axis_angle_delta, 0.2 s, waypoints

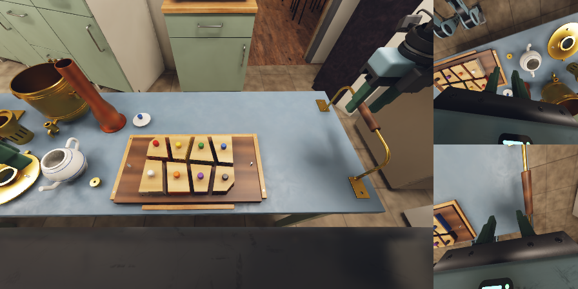R 485 -338 920, 0 1 -100, -1 -100 -1, 44. L 334 324 965, 1 0 -100, 50 87 1, 26. Base. Head 0 58. Camera 211 0 1199, 52 0 -85, 0 -100 0

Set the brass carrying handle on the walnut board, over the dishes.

right position: 1.4 -4.9 -0.6; rotation: -0.20 -0.12 0.97 1.2
left position: 0.0 0.0 0.0
base: 0.0 0.0 0.0
head: -0.1 0.0
